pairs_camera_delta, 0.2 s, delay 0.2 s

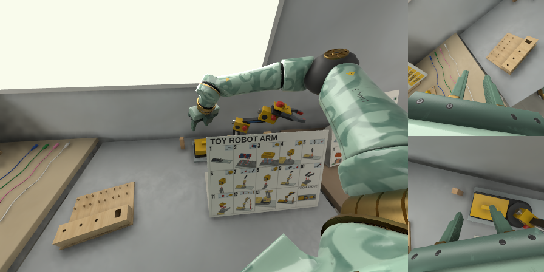R -18 -47 608, -18 48 86, 85 -35 38, 56. L -565 162 227, 7 6 100, 70 71 -9, 33. Base. Head -29 42. Camera 559, 0 -74 -67

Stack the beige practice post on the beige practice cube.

R: position x=-72 y=+46 z=+28 rotation rx=+0.3 ry=+11.7 rz=+10.3 | L: position x=+0 y=+0 z=+0 rotation rx=+0.0 ry=+0.1 rz=+0.0 | head pan=+0.1 tilt=+0.0
